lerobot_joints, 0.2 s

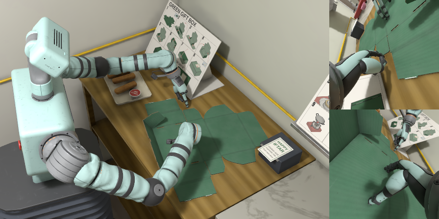R joints 51 20 -43 76 78 -69 -4, 523 12 12, 2 3 -100, 39 92 3, 81, tips 13 -11 102, 18 89 104, 4 90 105. L joints 46 37 -22 63 92 -82 -37, 593 277 18, 10 15 -98, -41 91 9, 0, tips 27 -66 79, 24 -92 102, 4 -34 54. Torso joints 268. Base. Camera 65 -1131 1372, 22 69 -69, 95 -32 -2
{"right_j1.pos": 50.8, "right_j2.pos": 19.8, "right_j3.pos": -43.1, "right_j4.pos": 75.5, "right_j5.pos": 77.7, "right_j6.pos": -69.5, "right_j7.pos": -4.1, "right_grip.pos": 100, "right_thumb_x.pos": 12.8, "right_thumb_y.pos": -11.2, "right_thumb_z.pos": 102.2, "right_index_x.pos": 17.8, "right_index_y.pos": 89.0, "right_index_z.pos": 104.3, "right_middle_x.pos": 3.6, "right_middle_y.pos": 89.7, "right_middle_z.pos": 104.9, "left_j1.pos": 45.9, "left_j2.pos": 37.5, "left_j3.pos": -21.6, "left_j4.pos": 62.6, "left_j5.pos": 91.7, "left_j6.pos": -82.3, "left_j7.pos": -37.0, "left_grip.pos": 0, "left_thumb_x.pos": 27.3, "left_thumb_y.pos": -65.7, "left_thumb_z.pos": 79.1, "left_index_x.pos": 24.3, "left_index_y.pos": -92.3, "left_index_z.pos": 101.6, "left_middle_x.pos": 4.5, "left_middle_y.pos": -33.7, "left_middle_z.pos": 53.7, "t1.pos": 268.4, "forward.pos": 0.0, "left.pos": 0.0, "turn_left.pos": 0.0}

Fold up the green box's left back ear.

{"right_j1.pos": 50.7, "right_j2.pos": 18.9, "right_j3.pos": -43.6, "right_j4.pos": 72.9, "right_j5.pos": 78.1, "right_j6.pos": -69.2, "right_j7.pos": -6.1, "right_grip.pos": 90, "right_thumb_x.pos": 9.9, "right_thumb_y.pos": -5.1, "right_thumb_z.pos": 103.2, "right_index_x.pos": 17.8, "right_index_y.pos": 89.0, "right_index_z.pos": 104.3, "right_middle_x.pos": 5.6, "right_middle_y.pos": 81.7, "right_middle_z.pos": 107.2, "left_j1.pos": 45.7, "left_j2.pos": 36.6, "left_j3.pos": -21.9, "left_j4.pos": 62.0, "left_j5.pos": 90.9, "left_j6.pos": -81.4, "left_j7.pos": -37.5, "left_grip.pos": 0, "left_thumb_x.pos": 27.3, "left_thumb_y.pos": -65.8, "left_thumb_z.pos": 79.0, "left_index_x.pos": 24.3, "left_index_y.pos": -92.4, "left_index_z.pos": 101.6, "left_middle_x.pos": 4.5, "left_middle_y.pos": -33.7, "left_middle_z.pos": 53.6, "t1.pos": 267.5, "forward.pos": 0.0, "left.pos": 0.0, "turn_left.pos": 0.0}
